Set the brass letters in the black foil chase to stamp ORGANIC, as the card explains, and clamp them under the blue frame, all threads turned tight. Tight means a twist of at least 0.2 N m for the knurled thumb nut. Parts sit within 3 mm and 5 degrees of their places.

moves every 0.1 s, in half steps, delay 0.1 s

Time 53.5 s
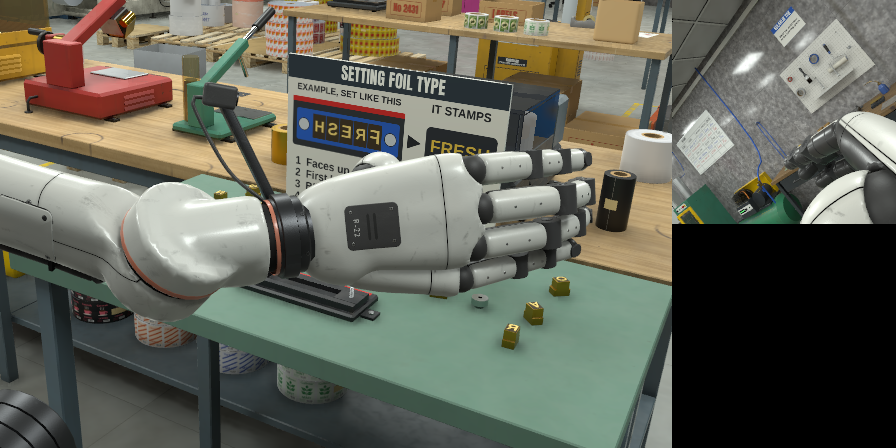C522 R535554415559511580579475444136t521485675i530648677m506649678r482650673l460647646e372552406

hold
R500494500
R500480500e500482500
R502464501e500464500
R502454501e500458500
R500452500e500460500
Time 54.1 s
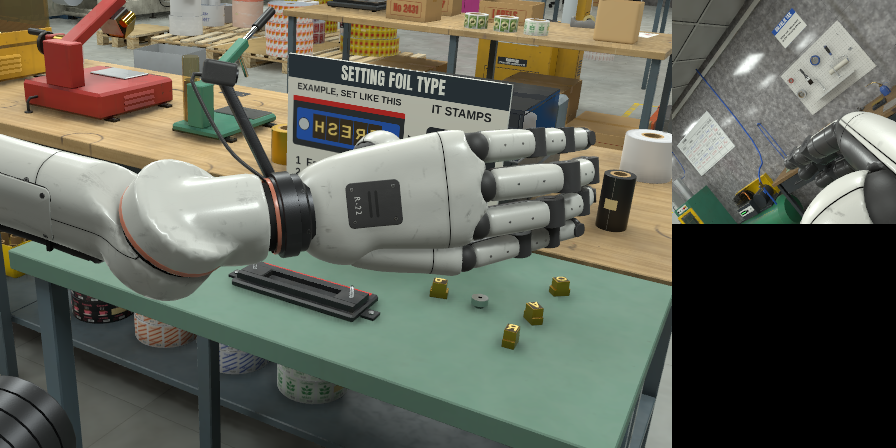C522 R535548415559511580579475444136t521484675i530648677m506649678r482650673l460647646e372549406

R500456500e500458500
R502472501e500458500
hold
hold
hold
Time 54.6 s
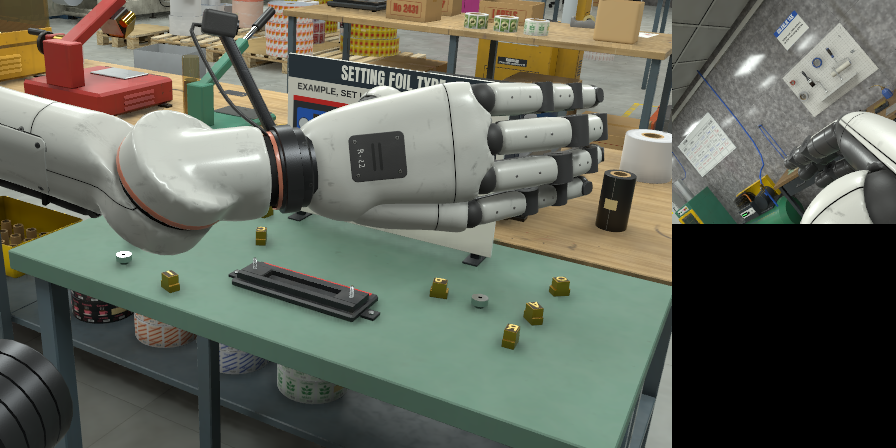C522 R535540415559511580579475444136t521484675i530648677m506649678r482650673l460647646e373539406

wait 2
R500500500
Ri498500500m500486500r500495501
Ri495500500m500451489r500467498l501482507
Ri493500499m502423457r502419471l506440504
Ri494500499m503434436r503418436l510413471
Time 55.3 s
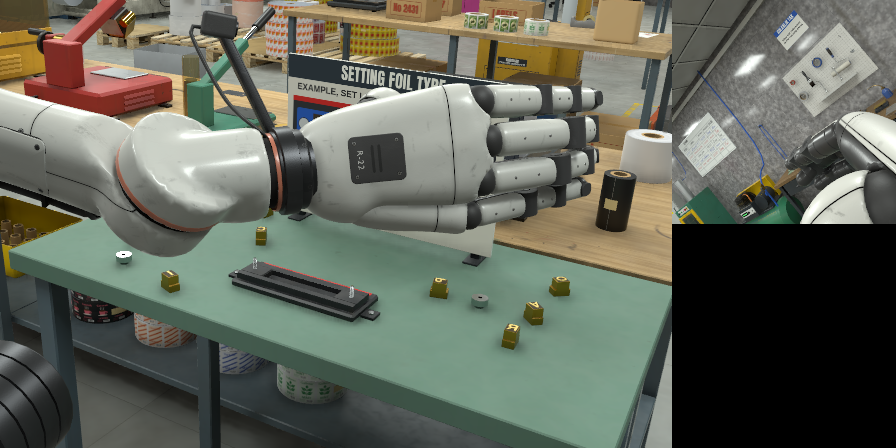C522 R535540415559511580579475444136t521485675i529648677m506639678r482646673l460646646e373539406

Rm504467448r503451428l507433437
Rm501492476r501488453l503472441
Rm500498490r501500483l501498471
Rm500500494r500501496l500501491
Rr500500499l501501496 B501501500
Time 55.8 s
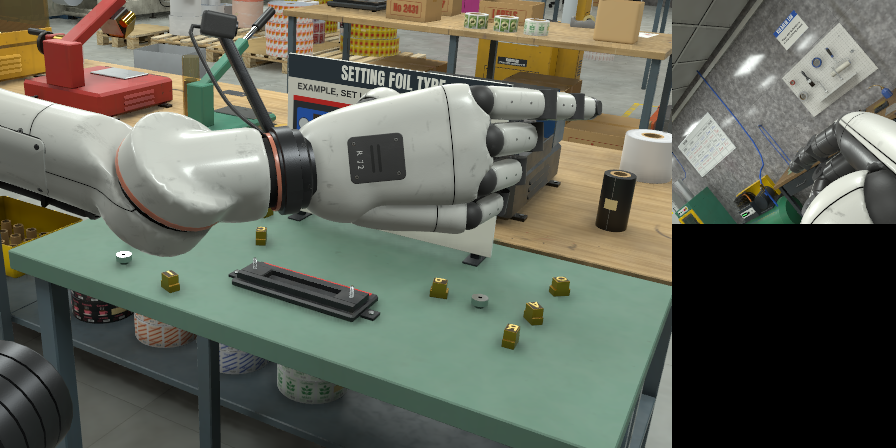C522 R535540415560511580579475444099t521484675i522648676m509562610r485557595l469554589e372539406

Rm500500498r500500499l501501496 B508505500
Rl501501498 B520513500
B533522500
B541528500
B545530500
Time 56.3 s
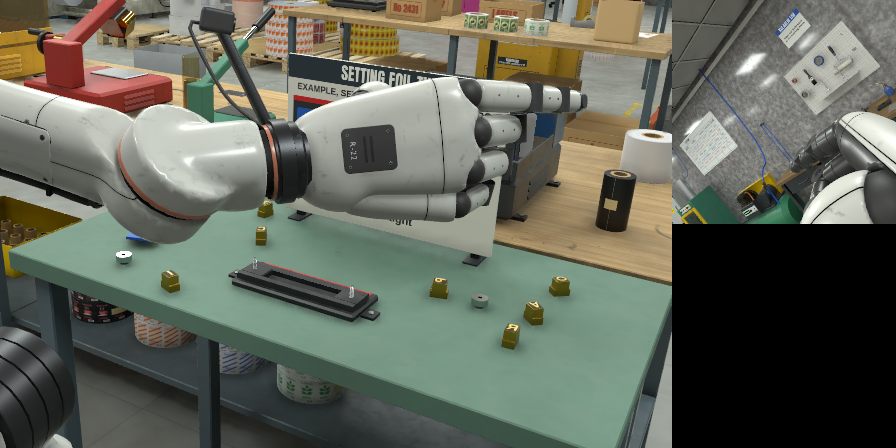C522 R534540421559511580579475445100t521484675i522648676m509562605r486557594l470555585e371539416

B544529500
B539526500
B530520500
B519512500
hold
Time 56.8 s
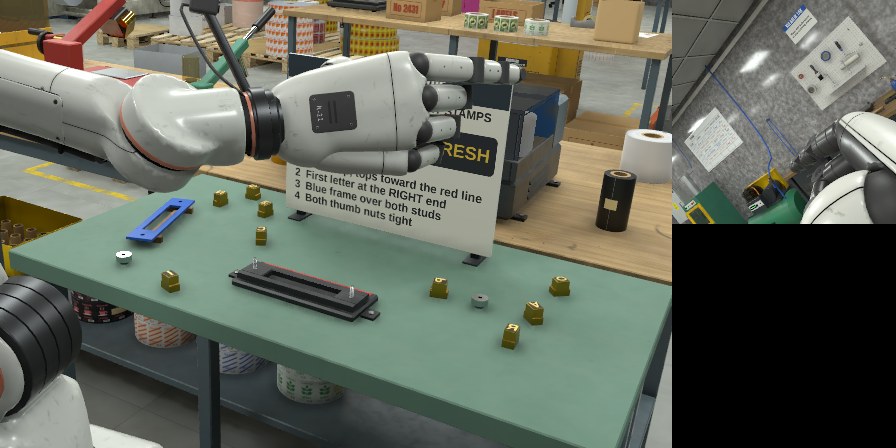C522 R527540450560511580579475444100t521484675i522648676m509562605r486557594l470555585e364539441

hold
hold
hold
hold
hold
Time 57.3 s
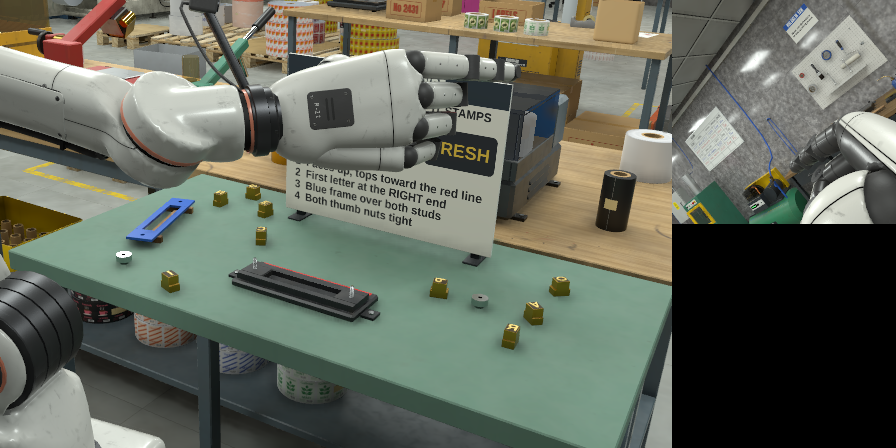C522 R527540451559511580579475444100t521484675i522648676m509562605r486557594l470555585e364539443

hold
hold
R526514516496494507500t500501501i500495502
R555526533492488514500t500506501i500486502
R575538543488482519500t500512502i500482502
R579542551485480521500t500514501
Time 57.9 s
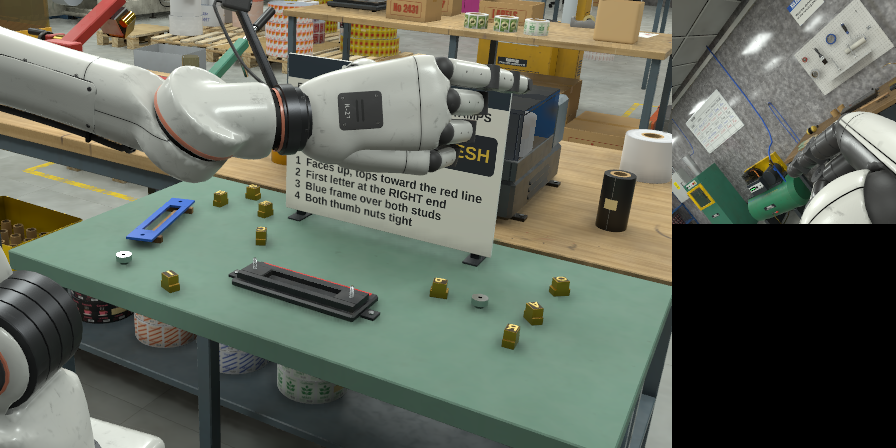C522 R534544456553518583584478450091t521487676i522637678m509562605r486557594l470555585e370534439

R579546555485480521500i500490500
R577546557484482518500i500489500
R576548561483482516500t500504499i500489500
R573548562481482513500t500509500i500490500
R571550563482482511500t500511500i500489500
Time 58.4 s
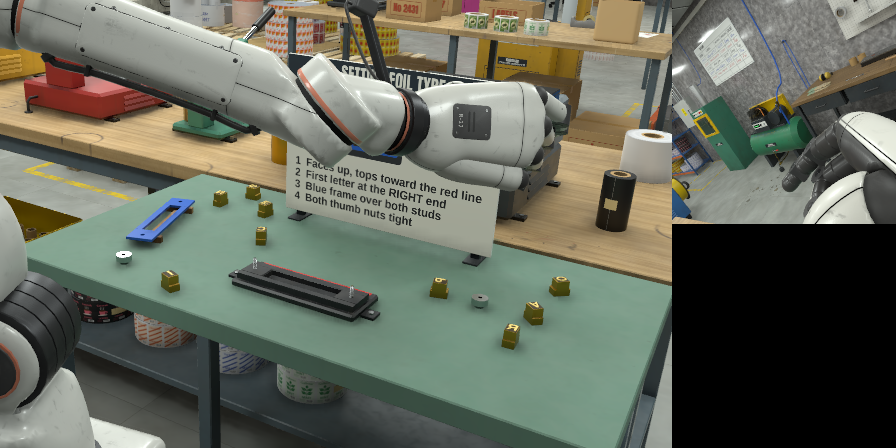C522 R554558472532539587595488470067t522502677i522619678m509562605r486557594l470555585e398522431

R566550564483484509500t500510500i500489500
R566552566481484507500t500510500i500488500
R563552567482484505500t500510500i500487500
R559554566482484505500t500510500i500494500
R557558567482484503500t500511500i500494500
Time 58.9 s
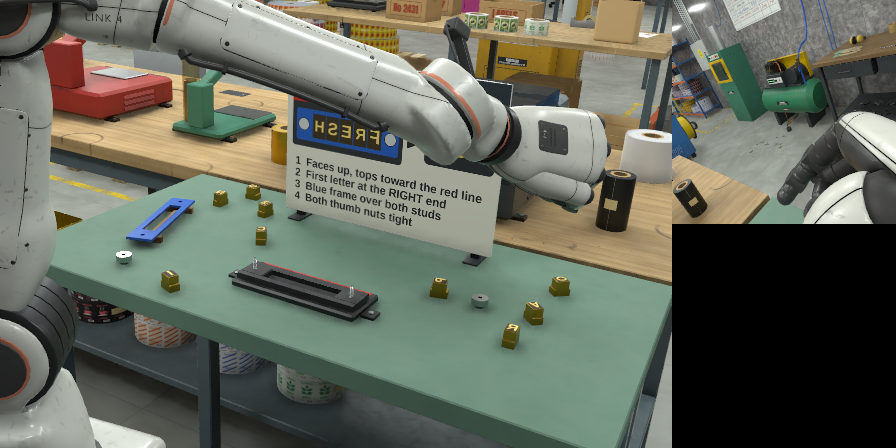C522 R571573489513556582599493489041t522519677i522600679m509562605r486557594l470555585e428520430

R555560567482486503500t500511500
R551562566483488501500t500512500
R547564564482488499500t500503499i500495499
R545568564482488499500t501509498i501489497m500500497r500500497l500501497
R542574561481488501500t500503500i499501500m500500501r500500501l501500500
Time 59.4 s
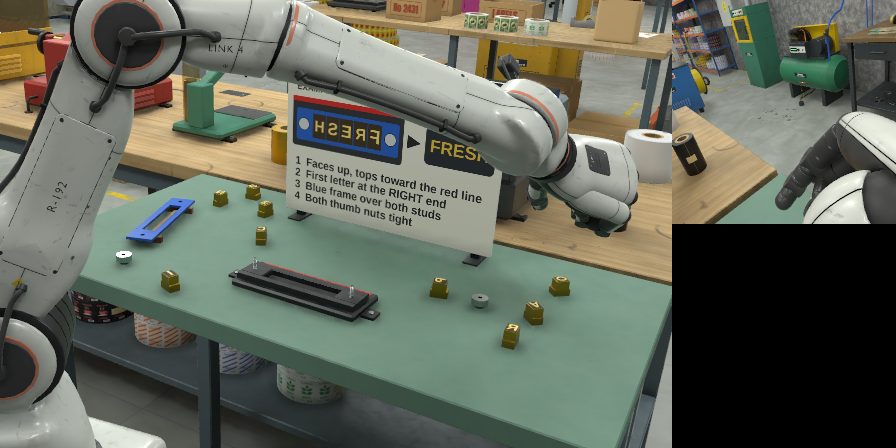C522 R584590505500568573600496504024t522533677i522596678m509562605r486557594l470555585e453527435

R538578555482490499500t500506499i500498499m500500499r500500499l500500499
R532580547482490499500t500509498i500494498m500500496r500501496l500500497
R528578538484492499500t499499500i499503500m500500501r500500501l500500501
R522568525487496500500
R512552514494498500500t499494502i499508502r500500503
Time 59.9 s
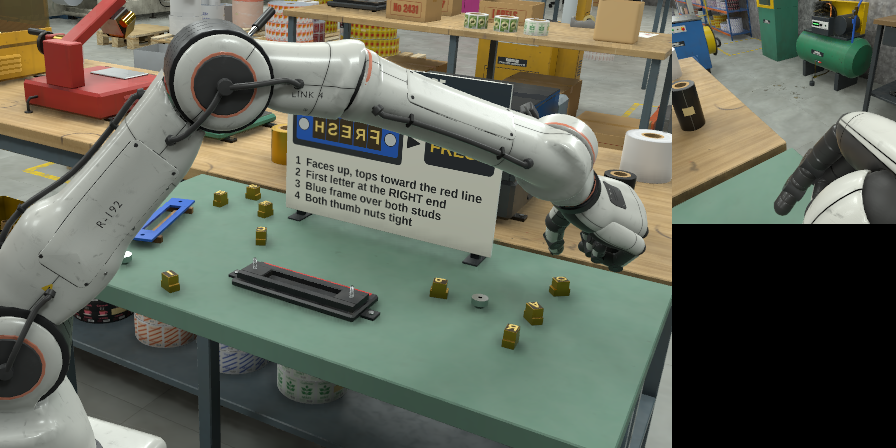C522 R595614518491581558599499516015t522540675i522591677m509561604r486557592l470556583e471539444

R505526506498500499500
R500506500
hold
hold
hold
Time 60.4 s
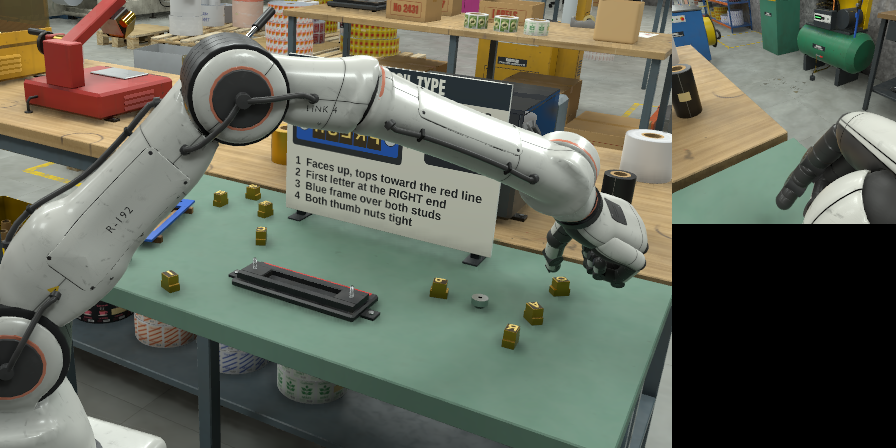C522 R596619519490582556599500517022t521536677i522596678m509562606r486557594l470555585e475542446

hold
R496496499
R494496498
hold
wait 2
R498508506
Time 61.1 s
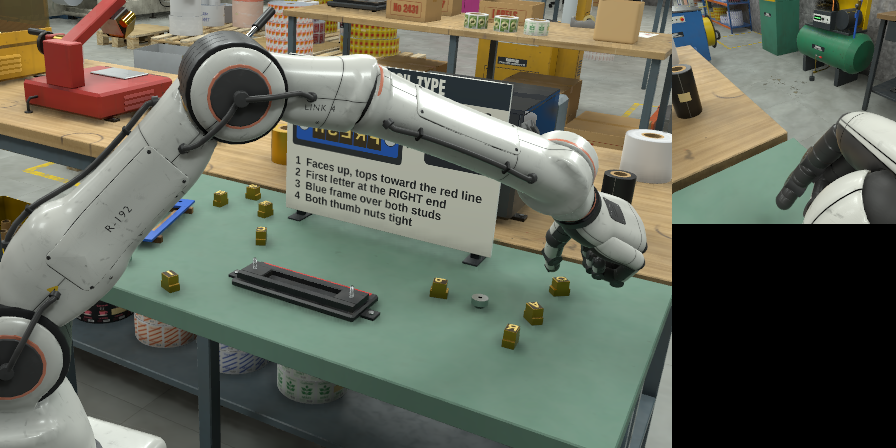C522 R596619519490582557599500517022t521536677i522596678m509562606r486557594l470555585e475542446

R500520515500498500500
R499530523500496500500
R501532525500496500500
R499530523
R496526520501498498500t500504500i499498500
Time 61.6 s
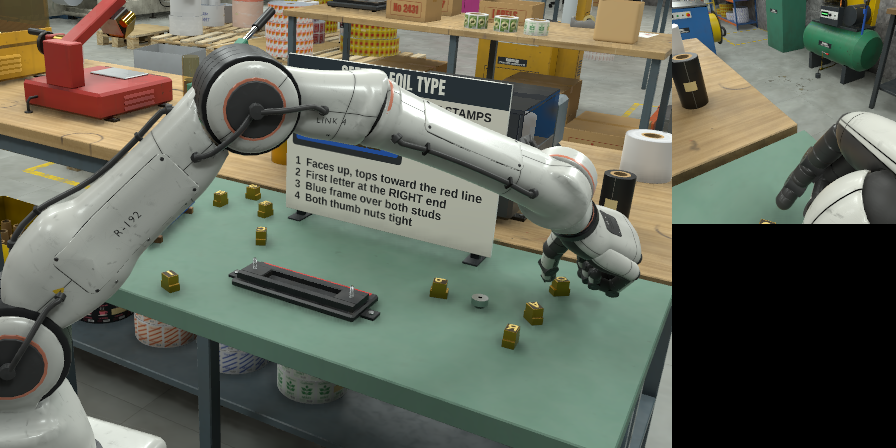C522 R596626524488582556598501519022t521536677i522596678m509562606r486557594l470555585e478545448

R493520515t500506500i499495500
R495514511t500506500i500495500
Rt500505500i500494500
Rt500505500i500494500
Rt500505500i500494500
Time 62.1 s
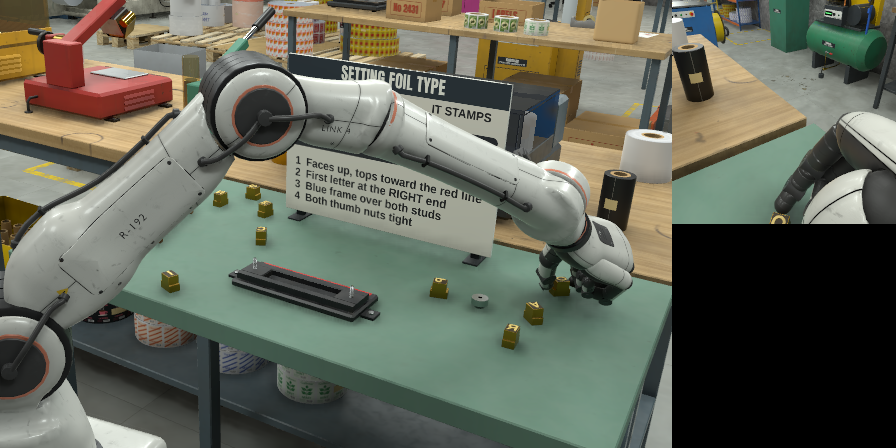C522 R596631528489582556598500520011t521543677i522590678m509561606r486557594l470555585e479547450

R498498499t500505500i501494500
Rt500500499i501494500
Rt501504499i501496499m500500499l500500499
R496498499t501510497i501491497m500500496r500500497l501500497
Rt502517495i502487495m500499495r500500496l501501496
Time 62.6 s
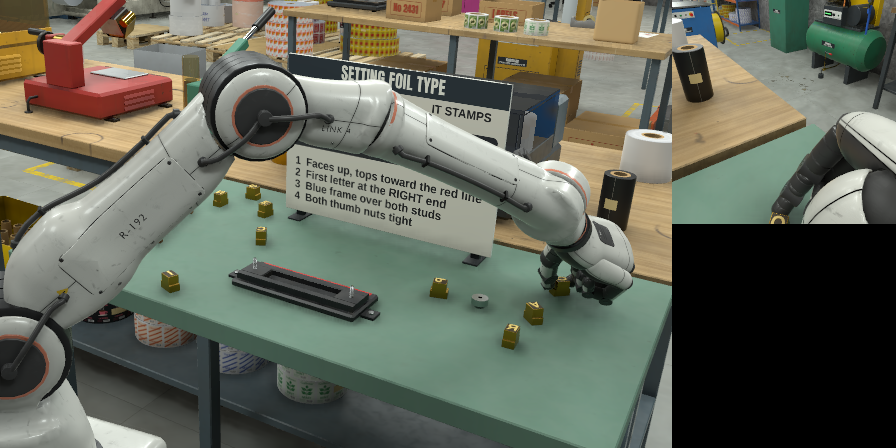C522 R596631528489582556598500520007t521545677i522585679m509562605r486557594l469556584e479547450

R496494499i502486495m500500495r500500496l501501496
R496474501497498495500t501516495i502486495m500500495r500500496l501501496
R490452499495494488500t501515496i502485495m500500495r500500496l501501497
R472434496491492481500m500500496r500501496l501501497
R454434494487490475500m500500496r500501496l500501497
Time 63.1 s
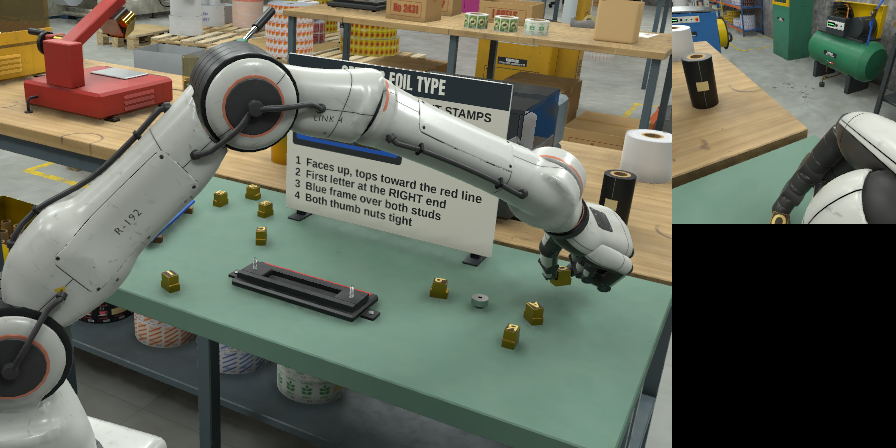C522 R595625527492584554597495523005t521547676i522585678m509562597r486557587l470557578e477545449

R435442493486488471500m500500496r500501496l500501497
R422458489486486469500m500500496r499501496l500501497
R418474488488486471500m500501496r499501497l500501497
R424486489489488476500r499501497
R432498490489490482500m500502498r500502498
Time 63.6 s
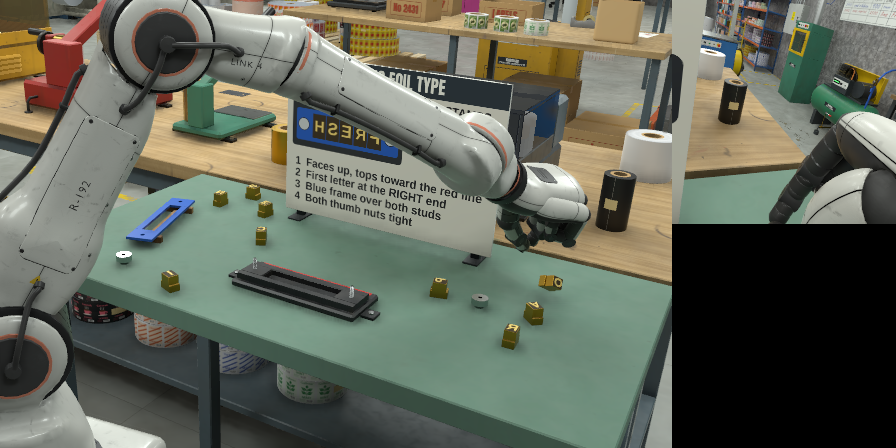C522 R577613524512589543589472535000t522557674i524574675m509563591r486559581l469559573e456530445

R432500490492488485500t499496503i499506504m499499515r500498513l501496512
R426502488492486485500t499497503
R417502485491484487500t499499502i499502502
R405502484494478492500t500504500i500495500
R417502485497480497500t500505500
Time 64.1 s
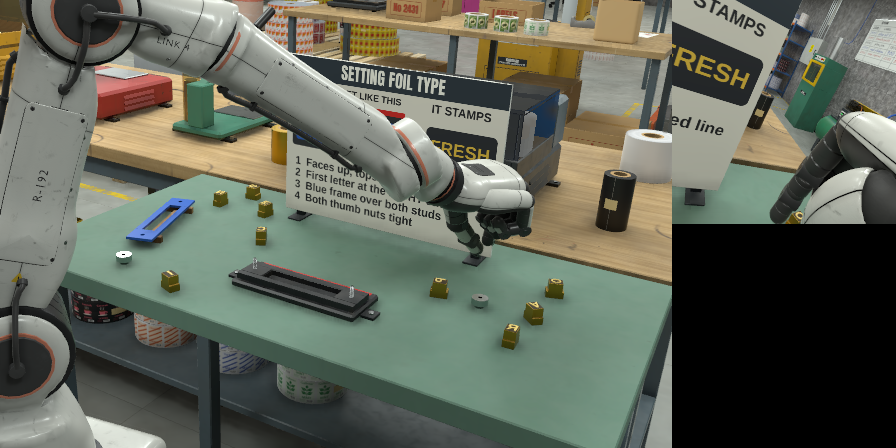C522 R557613521521590538579462547000t521555677i523579678m508562605r486557593l470555585e440523439

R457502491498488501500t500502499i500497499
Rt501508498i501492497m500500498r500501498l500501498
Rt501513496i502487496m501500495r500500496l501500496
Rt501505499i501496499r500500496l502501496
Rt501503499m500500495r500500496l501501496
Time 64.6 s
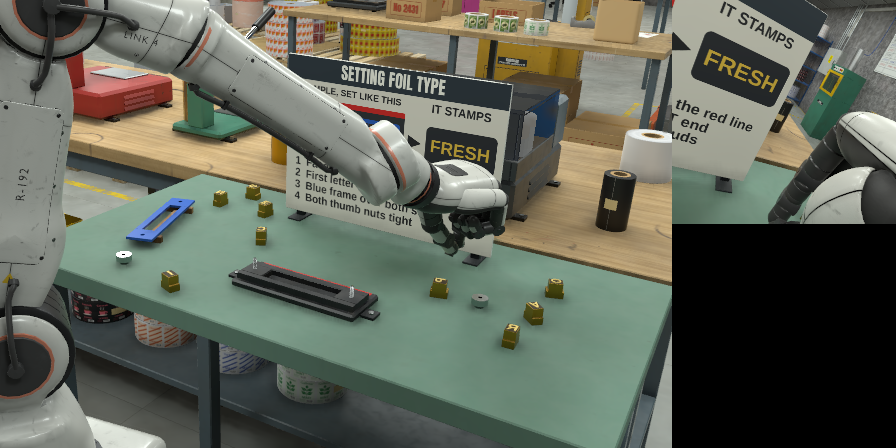C522 R549613519519591538575462554000t521559676i523575678m509562602r486557591l470555582e433521436

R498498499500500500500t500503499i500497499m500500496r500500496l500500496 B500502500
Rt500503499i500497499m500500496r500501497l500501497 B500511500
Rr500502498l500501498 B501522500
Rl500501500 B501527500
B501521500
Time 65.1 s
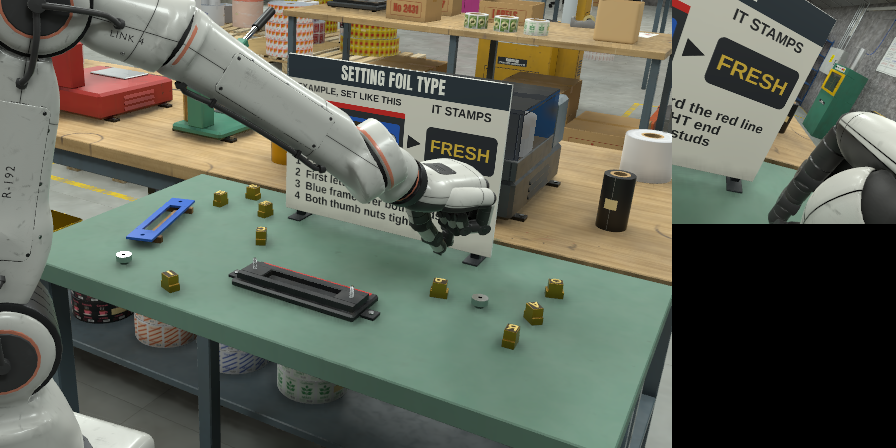C522 R543613522518591538575462554000t521558676i523576678m509562596r486558586l470557577e429521438

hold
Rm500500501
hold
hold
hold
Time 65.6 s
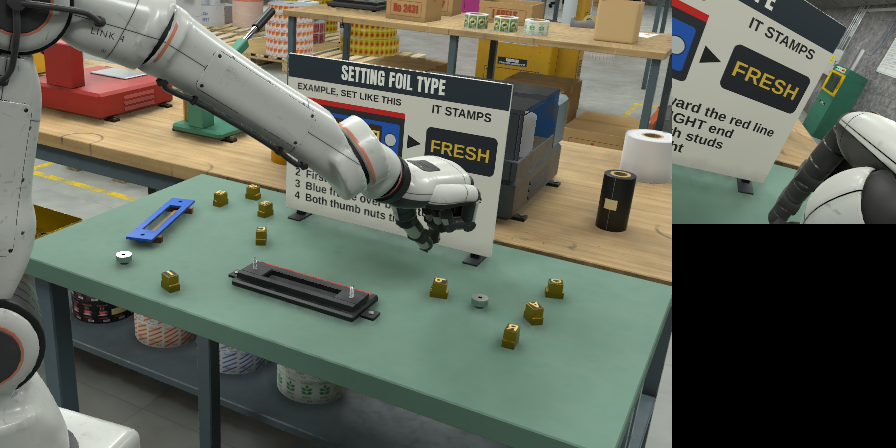C522 R540613523518591538575462554000t521558676i523576678m509562597r486559586l469557578e424521440

Rt501502499i501497499
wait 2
Rt500503499i500498499
hold
R507498498499502502500t500501499i500499500r500500501
R522496496501508504500t500492500i499508501m500500503r500500503l500500502
R542494494502514507500t500481501i498519502m500498505l500500504
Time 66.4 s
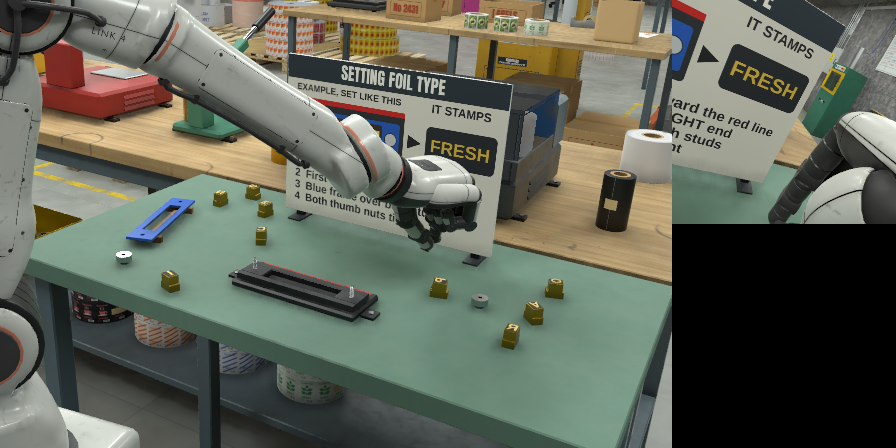C522 R541613523518591538576463553000t521557676i523576678m509562597r486559586l469557578e424521440

R563494492503520509500t500479500i498520500m500498506r500500503
R576494490505524510500i499514499m500500503r500500503
R579496488507524511500t500494500m500501503r500500503l500500502
R572496489507524511500r500500503l500499502
R566496491507522511500m500501502r500499502
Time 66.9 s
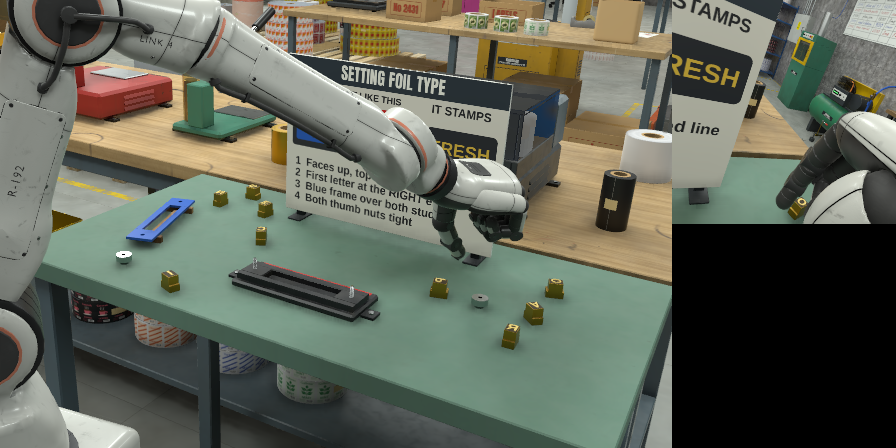C522 R559613521515591539589470535023t521535676i522597678m509561604r486559591l469557583e434524444

R563496492507520511500l501499501
R564498490509520511500t500501500r500499501l501499501
R566500491512520514500
R569504492515518519500
R570514490516518522500
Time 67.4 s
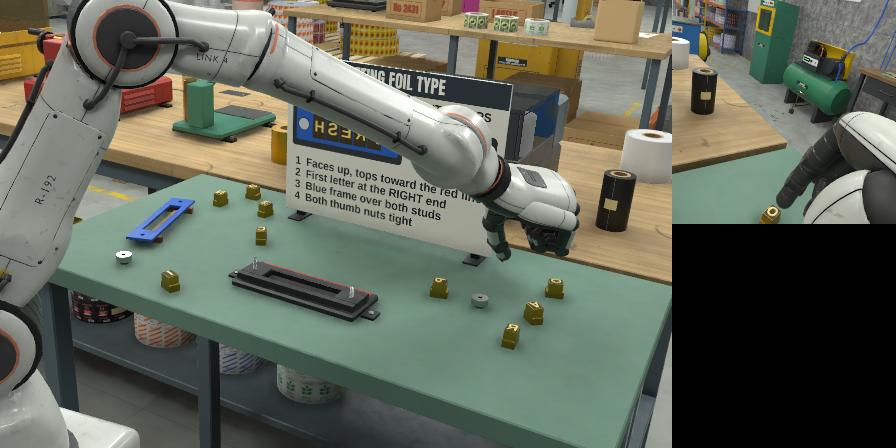C522 R577613519510589545597481516023t521536677i522598678m509562605r486557593l470555585e447529447

R562522488516518522500
R549528490517516520500
R531532493516514515500
R514528496512510510500
R503510497
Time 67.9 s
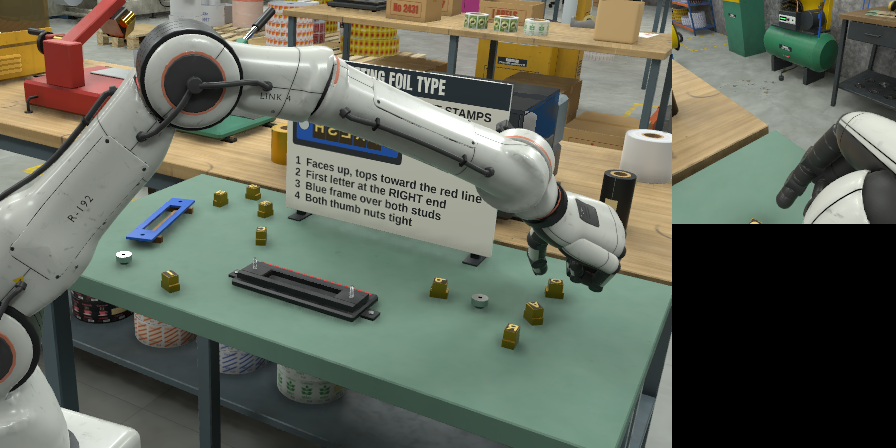C522 R591621517500582557600500501022t521536677i522598678m509562605r486557593l470555585e463540449

hold
hold
hold
hold
R498506508500506500500
